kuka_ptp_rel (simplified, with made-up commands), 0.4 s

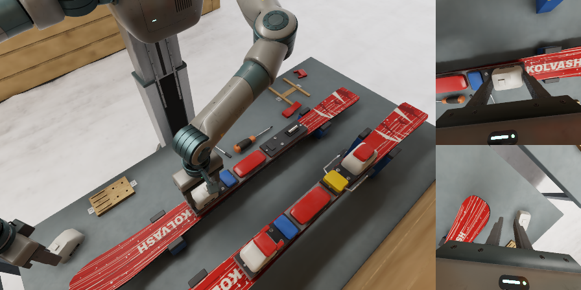R joints 78 85 -101 95 87 -68 -108, 447 -643 146, 0 0 -100, -87 -49 0, 29. L joints 78 -16 -104 63 84 -75 -99, 546 -227 112, 0 0 -100, -1 -100 0, 79. Torso joints 892. Base. Camera 833 -361 801, -48 33 -81, 62 78 -4

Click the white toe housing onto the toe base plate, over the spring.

R: PTP_REL {A1 -0.10, A2 -0.47, A3 -0.06, A4 -0.85, A5 0.34, A6 0.05, A7 -0.45}
L: PTP_REL {A1 -0.85, A2 -0.91, A3 -1.44, A4 -2.52, A5 0.62, A6 1.34, A7 -1.36}
L: GRIP(69.2)
